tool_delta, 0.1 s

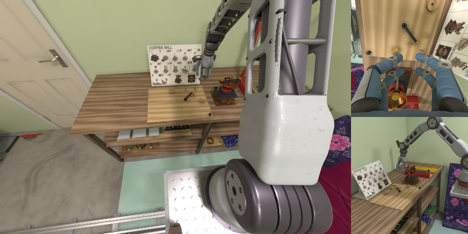R 170 464 666, -7 99 10, -30 -11 95, 26, tips 18 -21 147, 18 21 146, -18 21 147, -18 -21 147. Base. Head -6 54. Camera 672, 0 81 58, 100 0 0

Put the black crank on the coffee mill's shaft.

R524504560506504468501t501500500i500500500m500500500r500500500 E500500
